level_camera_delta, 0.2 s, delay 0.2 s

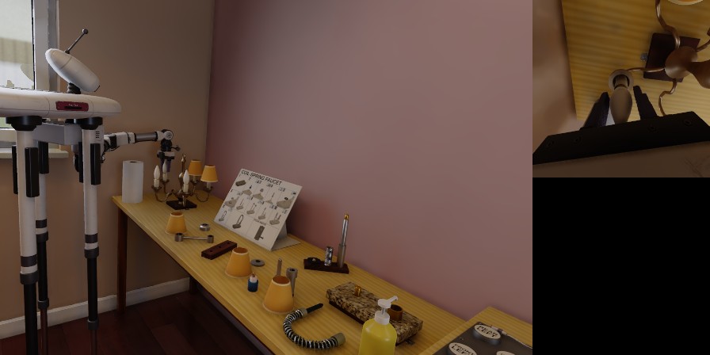R -609 433 2211, 0 100 1, 84 1 -54, 42. Base. Camera 637, 2 19 98, 100 -9 0

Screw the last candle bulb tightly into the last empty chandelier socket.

R500500500501472500500
